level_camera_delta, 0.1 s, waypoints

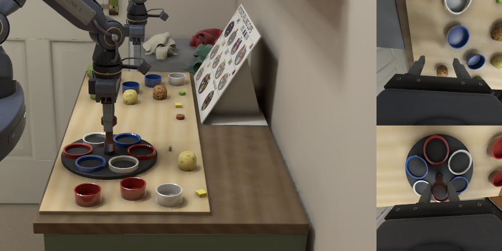R -173 578 1353, 0 100 0, 1 0 -100, 36. L -150 597 1949, 0 100 0, 4 0 -100, 72. Base. Camera 682, 1 39 92, 100 -3 0

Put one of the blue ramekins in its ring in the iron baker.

R500498500500555500493 L500500500500499500500 B500501501
